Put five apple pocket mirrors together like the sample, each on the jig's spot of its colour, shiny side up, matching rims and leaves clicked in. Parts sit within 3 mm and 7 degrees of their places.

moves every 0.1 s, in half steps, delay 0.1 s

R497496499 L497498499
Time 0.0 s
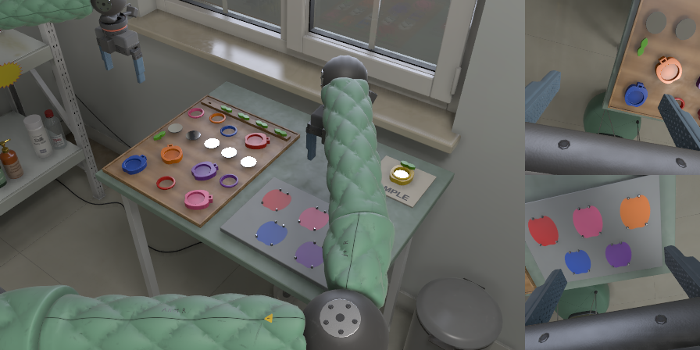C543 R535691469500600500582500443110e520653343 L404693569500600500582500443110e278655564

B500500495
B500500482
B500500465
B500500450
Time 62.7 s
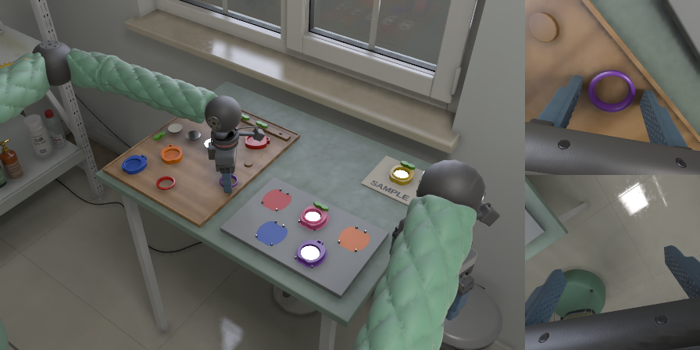C543 R561682383500600500557500418110e494652278 L473744516500600500498500400065e356681566

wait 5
L498496501500500500480
hold
hold
L496498501
hold
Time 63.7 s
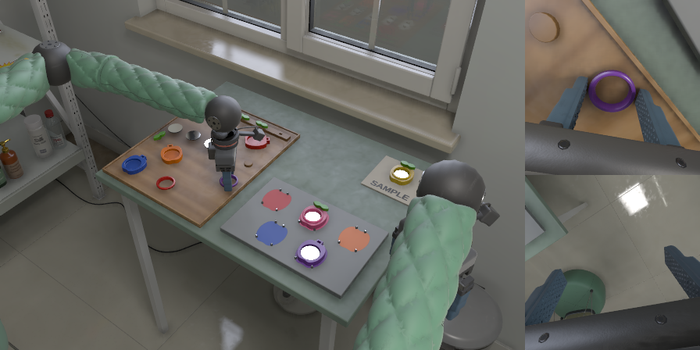C543 R560682383500600500557500418110e494652278 L473744516500600500498500400049e356681566

hold
L498498501500500500496
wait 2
L501468496
L507440489
L522422467
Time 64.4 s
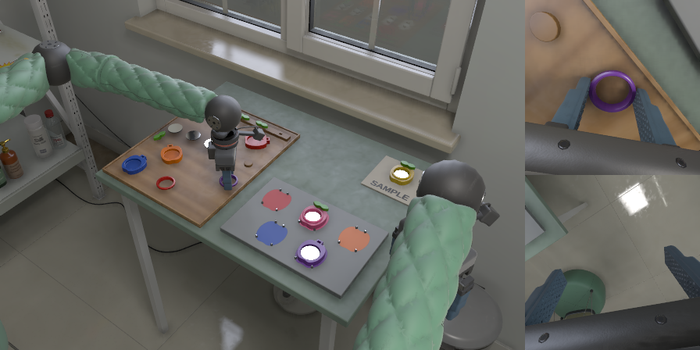C543 R560682383500600500557500418110e494652278 L473742516500600500498500400049e356680566

Re506502513 L538430444e567470473
L555448426e587478459
L561474415e594490453
L567492411
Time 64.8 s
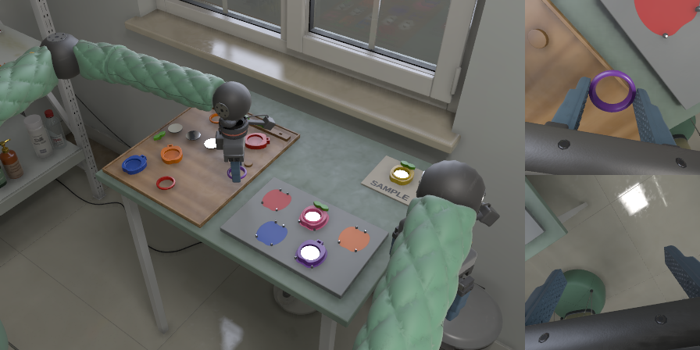C543 R560682383500600500557500418110e494652278 L481728505500600500498500400049e367673562

L567496411
L566496409
L564498410e591508432
L567498407e593500425
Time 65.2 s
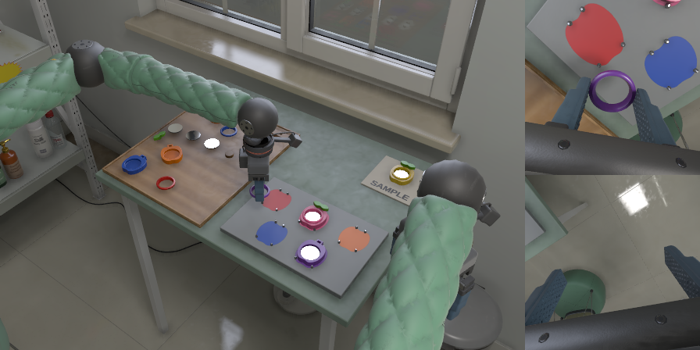C543 R561682383500600500557500418110e494653278 L495727487499600500498500400049e386673550

L566496409
L565498412
L565500414
L560512418e576512414
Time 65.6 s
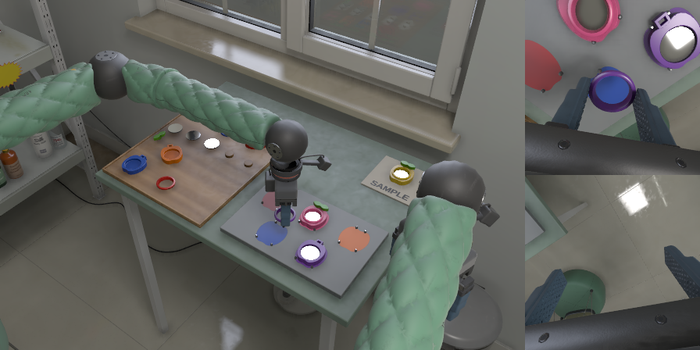C543 R561682383500600500557500418110e494652278 L510728467499600500498500400049e403673535

L553522427
L534526452
L514526478
L502516495
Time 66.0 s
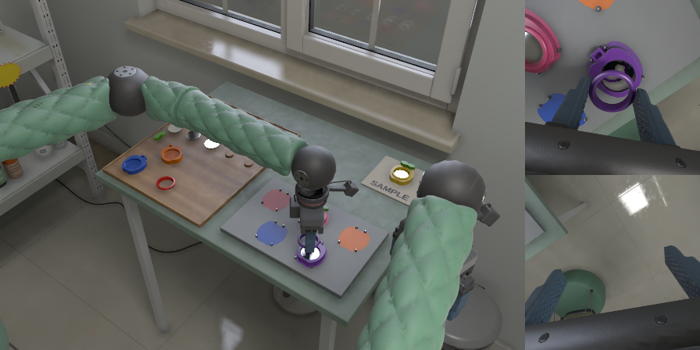C543 R561682383500600500557500418110e494652278 L521732452499600500498500400049e415675521

hold
hold
hold
L497508499
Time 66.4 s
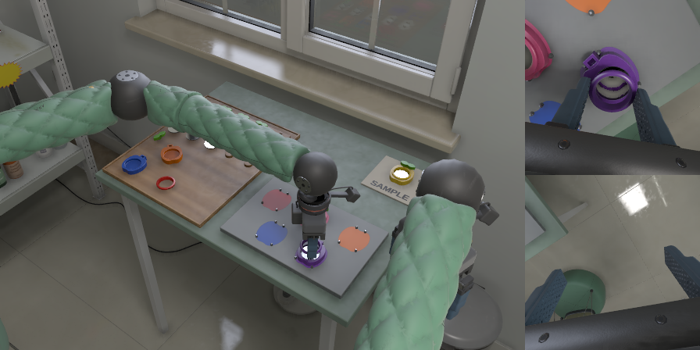C543 R560682383500600500557500418110e494652278 L522735451500600500498500400049e416676521

L496518501
L496522501
L498514501
L497506499
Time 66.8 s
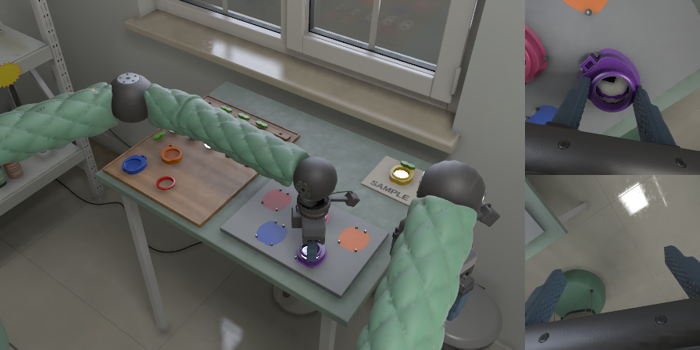C543 R561682383500600500557500418110e494652278 L522738451500600500498500400049e416678521

hold
hold
hold
L498500501500500500510
L498500501500500500507
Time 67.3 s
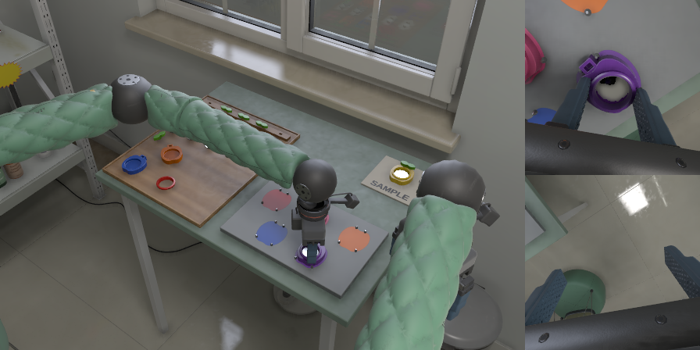C543 R560682383500600500557500418110e494652278 L522739451500600500498500400049e416679520

hold
hold
L496494499
L496484499
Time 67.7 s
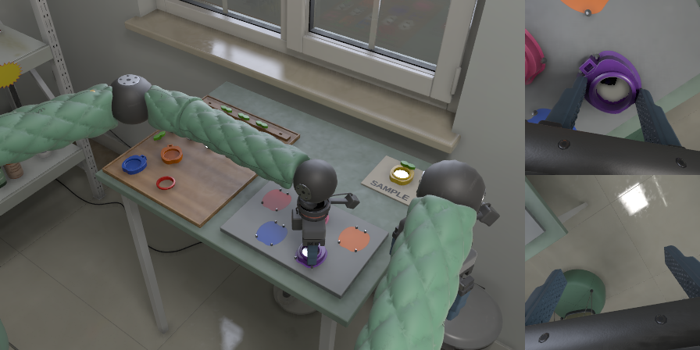C543 R560682383500600500557500418110e494652278 L522739451500600500498500400056e416679520

L496480499
hold
hold
hold
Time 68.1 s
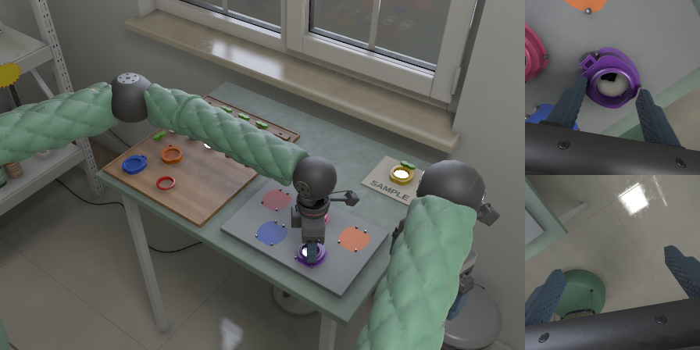C543 R560682383500600500557500418110e494652278 L522737451500600500498500400056e416678521

L496496501500500500481
hold
hold
hold
hold
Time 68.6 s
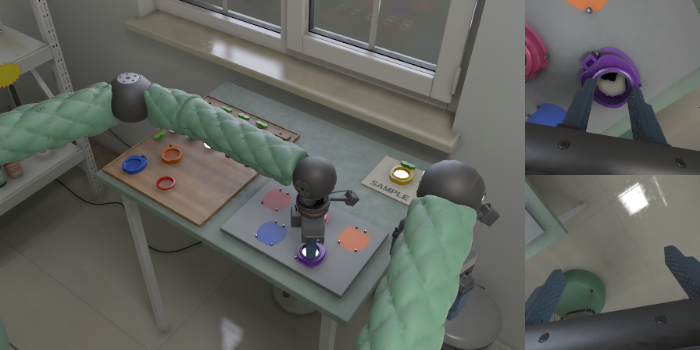C543 R560682383500600500557500418110e494652278 L522737451500600500498500400037e415678521

L498502501
L498510501
L498522501e508518487
L498532501e508518487
L498534501e508520487
